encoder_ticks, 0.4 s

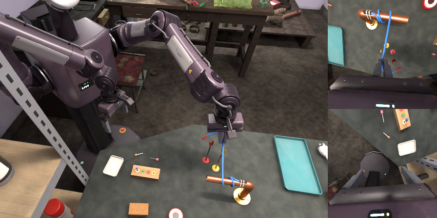R joints 166 5 -128 133 -23 40 -160, 304 -31 945, 3 -5 -100, 26 -96 5, 110. L joints 122 2 -145 50 -62 49 -93, 683 156 977, 15 5 -99, -78 -60 -15, 6. Torso joints 618. Camera 797 -285 1621, -44 48 -76, 74 67 0
3934,2100,591,3560,1785,2504,230,110,3435,2065,400,2619,1343,2607,987,6,618

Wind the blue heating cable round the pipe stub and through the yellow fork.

3936,2100,593,3560,1785,2507,231,110,3391,2053,409,2552,1280,2602,922,7,617
